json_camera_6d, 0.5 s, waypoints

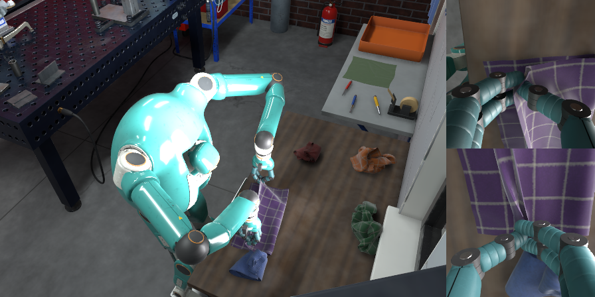R 94 340 1433, 5 72 70, 94 21 -28, 0, tips 0 -1 141, 12 2 143, -12 6 145. L 166 134 1628, 4 71 70, 90 27 -33, 0, tips 0 4 142, 12 -4 144, -12 -5 145. Base. Camera 2078, -4 -71 -70
{"right": {"position": [0.094, 0.340, 1.433], "rotation": [0.347, -0.665, 0.661, 0.937, 0.211, -0.279], "gripper": 0.000, "thumb": [0.000, -0.001, 0.141], "index": [0.012, 0.002, 0.143], "middle": [-0.012, 0.006, 0.145]}, "left": {"position": [0.166, 0.134, 1.628], "rotation": [0.425, -0.647, 0.633, 0.904, 0.269, -0.332], "gripper": 0.000, "thumb": [0.000, 0.004, 0.142], "index": [0.012, -0.004, 0.144], "middle": [-0.012, -0.005, 0.145]}, "base": [0.000, 0.000, 0.000]}

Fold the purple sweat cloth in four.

{"right": {"position": [0.091, 0.341, 1.436], "rotation": [0.343, -0.666, 0.662, 0.938, 0.208, -0.277], "gripper": 0.000, "thumb": [0.000, 0.011, 0.133], "index": [0.012, -0.008, 0.138], "middle": [-0.012, -0.009, 0.137]}, "left": {"position": [0.161, 0.136, 1.632], "rotation": [0.413, -0.650, 0.637, 0.909, 0.261, -0.324], "gripper": 0.000, "thumb": [0.000, -0.012, 0.133], "index": [0.012, 0.007, 0.138], "middle": [-0.012, 0.008, 0.137]}, "base": [0.000, 0.000, 0.000]}
